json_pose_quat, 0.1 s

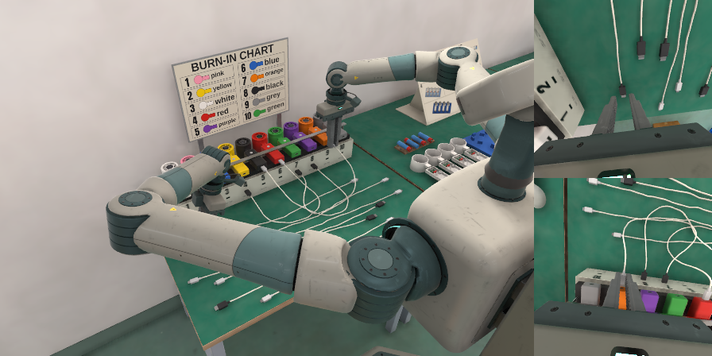R 709 -180 928, 0 0 -100, -1 100 0, 12. L 610 378 851, 0 30 -96, -100 0 0, 29. Base. Camera -161 535 1657, 70 -35 -62, -49 -87 -5
{"right": {"position": [0.709, -0.180, 0.928], "rotation": [0.001, 0.004, -1.000, -0.002], "gripper": 0.012}, "left": {"position": [0.610, 0.378, 0.851], "rotation": [0.106, -0.700, 0.698, 0.105], "gripper": 0.029}, "base": [0.000, 0.000, 0.000]}

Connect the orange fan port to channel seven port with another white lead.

{"right": {"position": [0.716, -0.180, 0.927], "gripper": 0.000}, "left": {"position": [0.610, 0.378, 0.850]}}
